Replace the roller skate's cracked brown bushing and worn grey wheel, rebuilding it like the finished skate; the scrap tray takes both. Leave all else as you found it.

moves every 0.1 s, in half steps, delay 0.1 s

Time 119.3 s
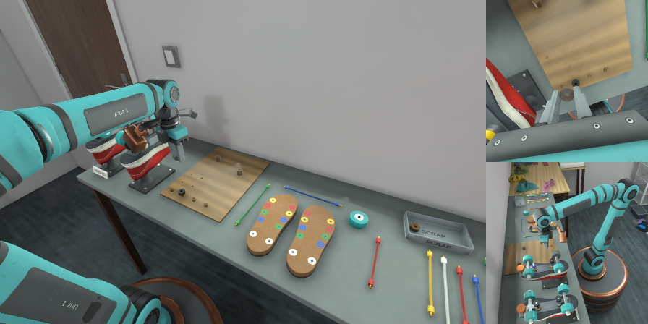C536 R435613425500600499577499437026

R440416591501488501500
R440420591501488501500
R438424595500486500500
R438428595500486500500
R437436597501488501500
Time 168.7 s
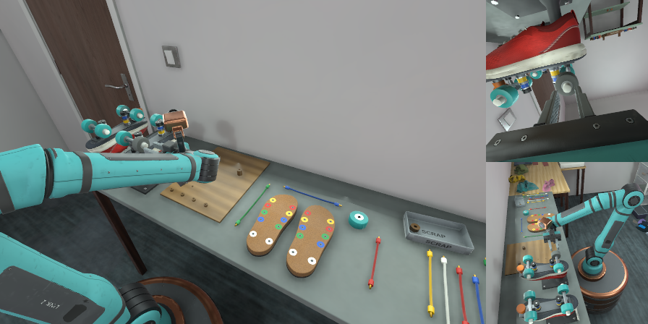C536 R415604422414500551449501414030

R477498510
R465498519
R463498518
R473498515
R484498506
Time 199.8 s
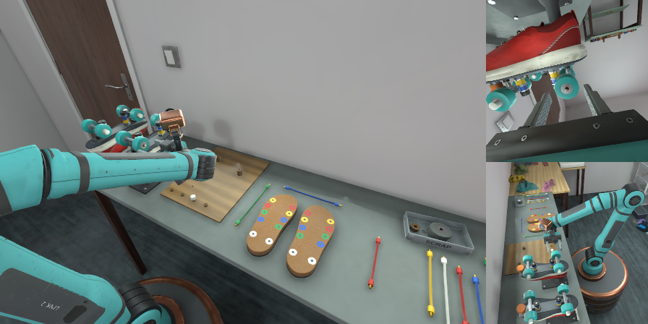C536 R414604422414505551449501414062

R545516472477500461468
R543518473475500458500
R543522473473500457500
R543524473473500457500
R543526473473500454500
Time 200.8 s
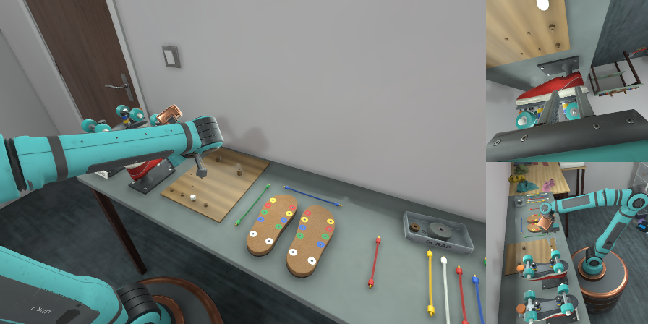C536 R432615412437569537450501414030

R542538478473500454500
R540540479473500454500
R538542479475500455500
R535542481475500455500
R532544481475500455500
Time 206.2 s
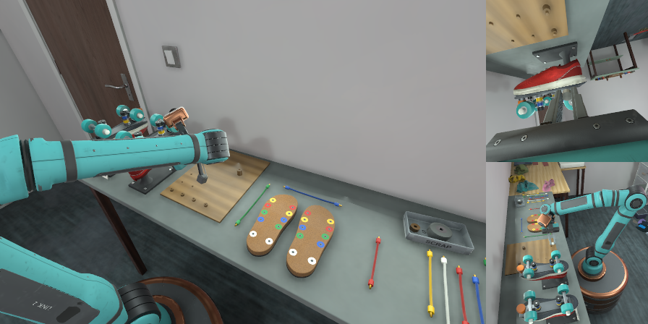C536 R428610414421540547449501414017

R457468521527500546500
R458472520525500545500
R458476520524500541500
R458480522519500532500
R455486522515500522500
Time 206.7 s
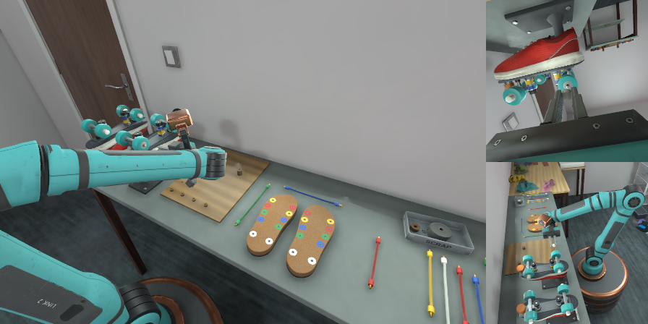C536 R420605419414506551449501414017

R460490521508500512500
R468496516
R481498509
R490498504
hold
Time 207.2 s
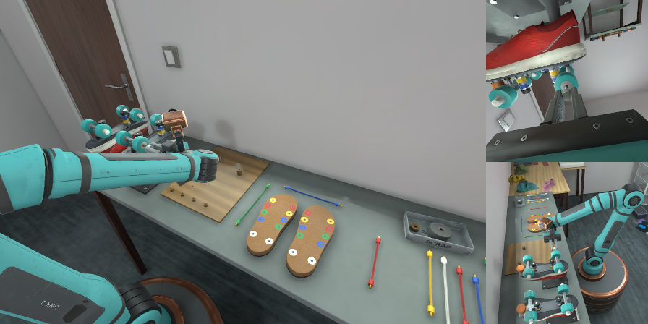C536 R414604422414500551449501414017

hold
hold
R491500503
R484500509
R478500512
R478500512
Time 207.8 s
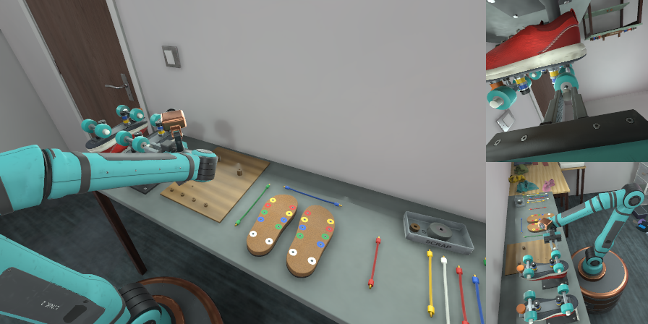C536 R412604423414500551449501414017

R481498509
R483498508
R483498508
R483498508
R486498505501500501500
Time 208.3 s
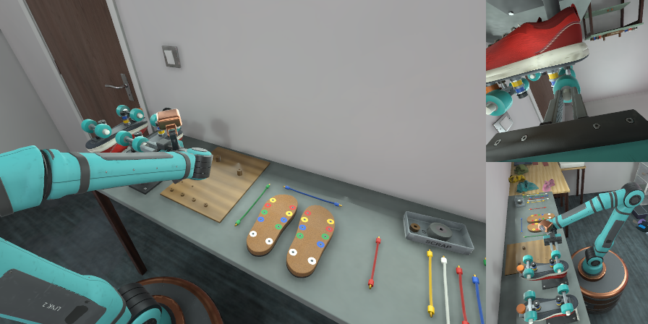C536 R408604426414500551449501414017

hold
hold
hold
R499500499
R503500494
R505500493
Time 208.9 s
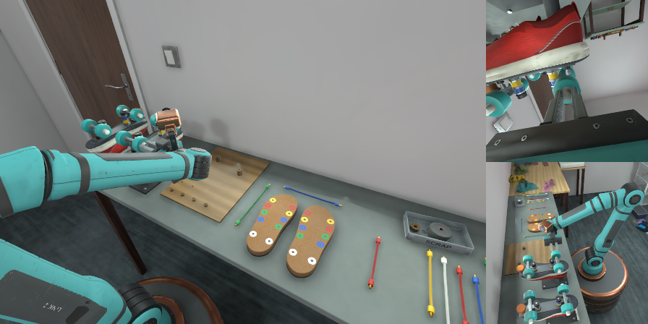C536 R408604426414499551449501414017

hold
hold
hold
R500498497500500500500
hold
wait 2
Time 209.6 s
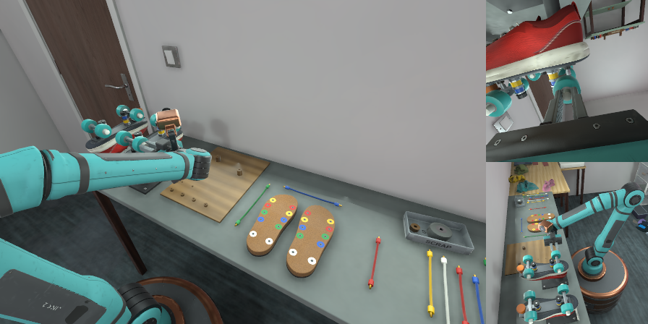C536 R408604426414500552448501414017

R500498497
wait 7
R500498497500500500513
hold
hold
hold
hold
R509498492
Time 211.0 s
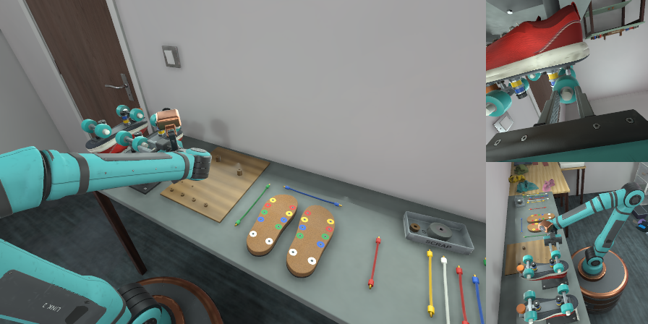C536 R408604426414500552448501414030

R523498484500498500500
R548496469
R567494457
R577488451
R577480451
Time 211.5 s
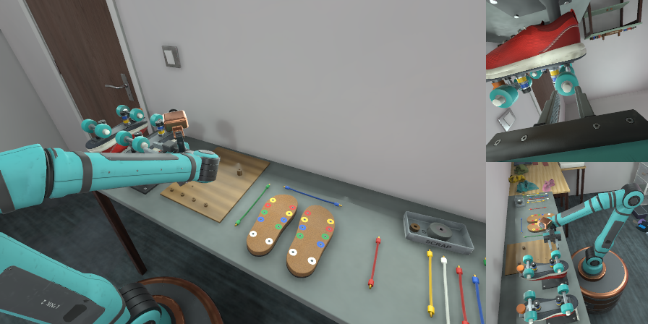C536 R418603420414500551449501414030

R567478457
R554482467
R532488479
R516492488
R503496494
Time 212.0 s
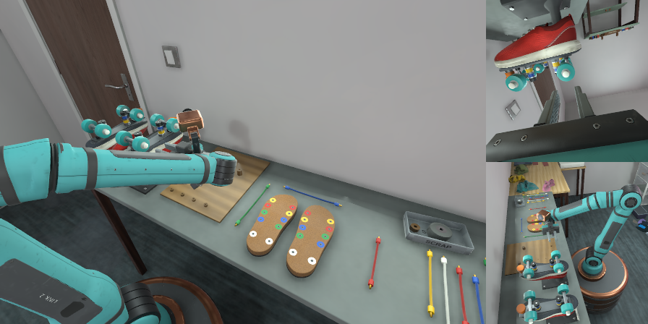C536 R428600414414500551449501414030

hold
hold
hold
hold
hold
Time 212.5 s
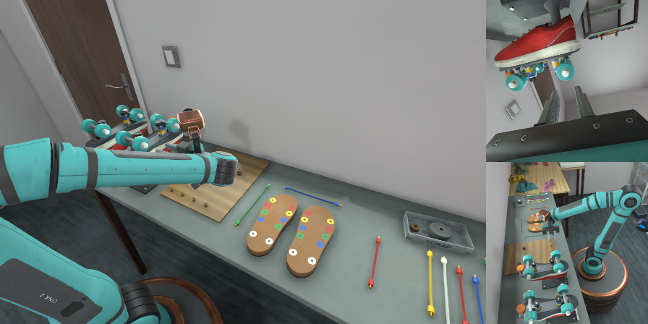C536 R428600414414500551449501414030

hold
hold
hold
hold
hold
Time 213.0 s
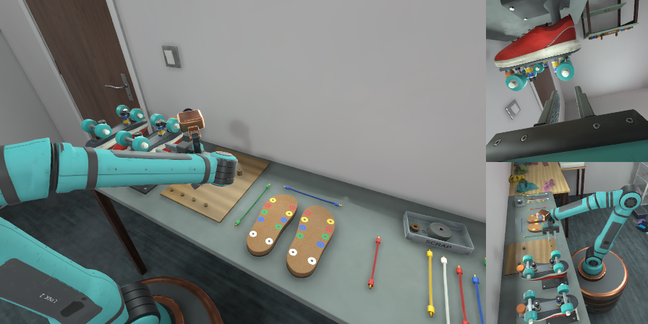C536 R428600414414500551449501414030

done
